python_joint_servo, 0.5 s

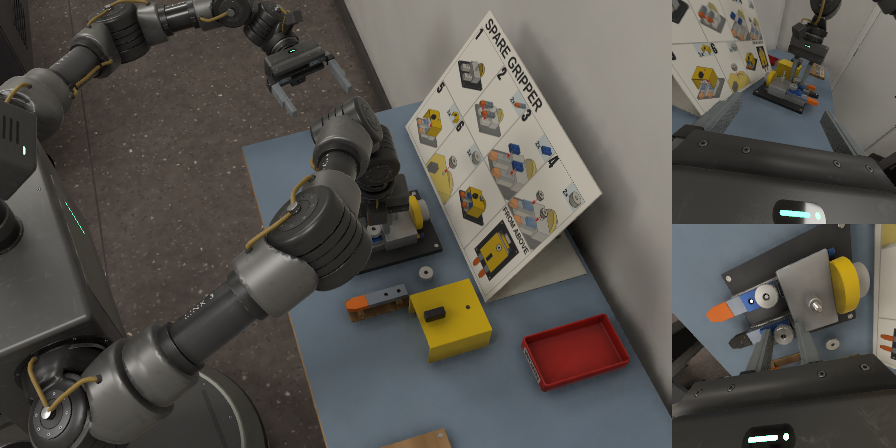R joints 114 0 -120 76 -66 30 -87, 585 -56 70, 0 0 -100, 95 -30 0, 32. L joints 63 49 -55 77 -49 50 -130, 612 224 122, 10 -99 -12, -99 -10 5, 110. Torso joints 635. Base. Camera 263 -701 1190, 20 51 -84, 90 -43 -5
right.servo_j([1.989, 0.005, -2.097, 1.327, -1.154, 0.526, -1.514])
right.gripper.move(0.032)
left.servo_j([1.107, 0.848, -0.964, 1.345, -0.851, 0.867, -2.264])
left.gripper.move(0.110)
torso.move(0.635)
base.move(0.000, 0.000, 0.000)

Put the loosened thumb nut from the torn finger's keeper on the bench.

right.servo_j([1.946, 0.015, -2.011, 1.294, -1.255, 0.474, -0.327])
left.servo_j([1.107, 0.847, -0.965, 1.344, -0.850, 0.867, -2.266])
